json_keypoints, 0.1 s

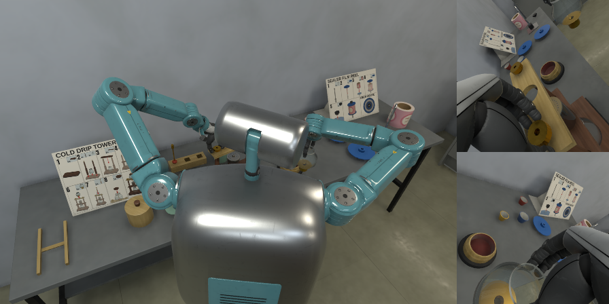R 482 -239 321, 0 0 -100, 92 -38 0, 51, tips 15 12 124, 21 77 126, 5 78 125. L 442 139 329, 0 0 -100, -68 73 0, 36, tips 15 -21 125, 21 -72 126, 4 -72 125. Base. Camera -472 20 1104, 75 6 -65, 9 -100 2
{"right": {"points": [481.2, -238.9, 441.5, 448.9, -225.4, 321.3, 514.5, -252.7, 321.6], "thumb": [15.3, 11.8, 124.1], "index": [21.5, 77.2, 125.6], "middle": [4.6, 78.5, 125.2]}, "left": {"points": [441.8, 138.1, 449.0, 423.1, 159.4, 329.1, 461.4, 118.0, 329.0], "thumb": [15.1, -21.0, 124.7], "index": [21.1, -72.4, 125.6], "middle": [3.6, -72.2, 125.2]}, "base": [0.0, 0.0, 0.000]}

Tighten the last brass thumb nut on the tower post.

{"right": {"points": [481.4, -238.0, 442.4, 455.9, -227.4, 322.3, 507.9, -249.1, 322.5], "thumb": [15.7, 25.7, 122.3], "index": [20.3, 68.1, 124.4], "middle": [4.1, 73.3, 124.2]}, "left": {"points": [442.2, 138.8, 449.0, 418.9, 154.7, 329.0, 465.6, 123.3, 329.0], "thumb": [14.9, -20.8, 124.7], "index": [21.6, -72.6, 125.5], "middle": [3.6, -72.3, 125.2]}, "base": [0.1, -0.1, 0.000]}
